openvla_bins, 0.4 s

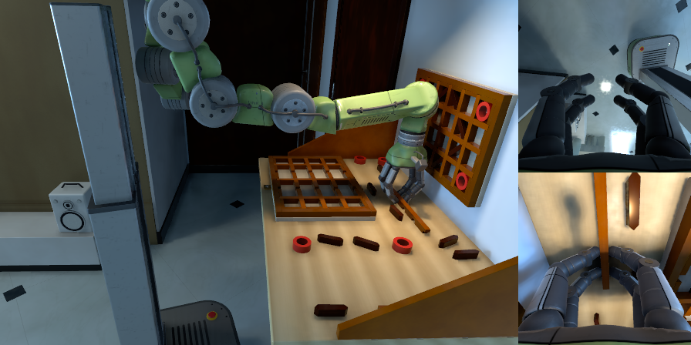R 371 61 889, -2 90 43, -100 0 -4, 9, tips 19 -13 147, 18 13 147, -18 13 147, -18 -12 147. L -240 -251 1430, -1 90 43, 11 43 -90, 30, tips 18 23 147, 18 -23 147, -18 -23 147, -18 23 147. Base. Camera 445, 1 -90 -43

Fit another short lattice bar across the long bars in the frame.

128 123 125 128 128 128 0 128 136 124 128 116 121 128 116 121 128 139 123 128 128 128 128 128 128 60 128 128 128 128 128 128 128 128 128 128 128 128 128 128 128
